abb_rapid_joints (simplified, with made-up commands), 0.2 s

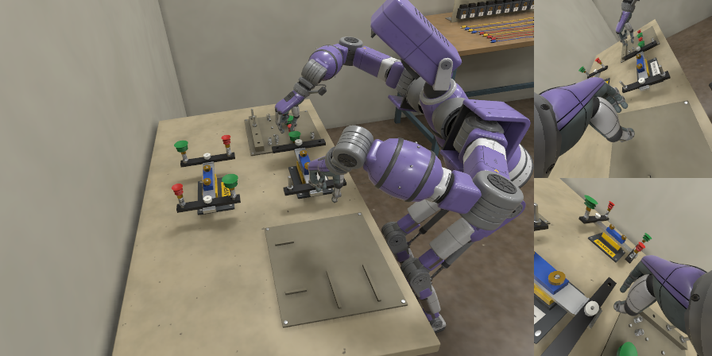R joints 140 66 -98 120 70 -65 50, 534 -217 129, 7 1 -100, 98 17 7, 11, tips 15 29 125, 15 65 125, 6 44 74, -10 40 66. L joints 135 65 -81 94 119 -79 -35, 506 247 196, 0 0 -100, -38 93 0, 42, tips 15 -18 124, 24 -75 126, 6 -75 125, -10 -40 66. Torso joints 345. Base. Camera 706 982 825, -5 -80 -60, -99 13 -9
T_ROB_R: MoveAbsJ [139.8,66.0,-98.2,120.0,69.9,-64.9,49.7], v10, fine, tool0;
T_ROB_R: g_MoveTo 10.7;
T_ROB_R: Set_thumb [14.5,28.6,124.7];
T_ROB_R: Set_index [15.3,64.7,125.4];
T_ROB_R: Set_middle [6.5,44.0,73.8];
T_ROB_R: Set_ring [-9.9,39.9,65.6];
T_ROB_L: MoveAbsJ [134.8,65.0,-81.4,94.4,118.5,-79.2,-35.2], v10, fine, tool0;
T_ROB_L: g_MoveTo 41.8;
T_ROB_L: Set_thumb [15.2,-18.4,124.4];
T_ROB_L: Set_index [24.2,-75.3,125.6];
T_ROB_L: Set_middle [6.2,-75.1,125.3];
T_ROB_L: Set_ring [-9.9,-40.1,65.7];
Set_torso [345.2];
Set_base [0.0,0.0,0.0];

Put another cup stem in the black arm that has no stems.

T_ROB_R: MoveAbsJ [137.8,69.5,-97.4,112.9,73.1,-61.2,38.8], v300, fine, tool0;
T_ROB_R: g_MoveTo 11.0;
T_ROB_R: Set_thumb [14.6,28.7,124.7];
T_ROB_R: Set_index [15.2,64.4,125.4];
T_ROB_R: Set_middle [6.4,44.1,73.4];
T_ROB_R: Set_ring [-9.9,39.9,65.7];
T_ROB_L: MoveAbsJ [134.8,64.9,-81.4,94.3,118.5,-79.3,-35.2], v10, fine, tool0;
T_ROB_L: g_MoveTo 41.6;
T_ROB_L: Set_thumb [15.1,-18.6,124.3];
T_ROB_L: Set_index [24.2,-75.2,125.6];
T_ROB_L: Set_middle [6.1,-74.9,125.4];
T_ROB_L: Set_ring [-9.9,-39.9,65.7];
Set_base [-0.2,0.1,0.0];
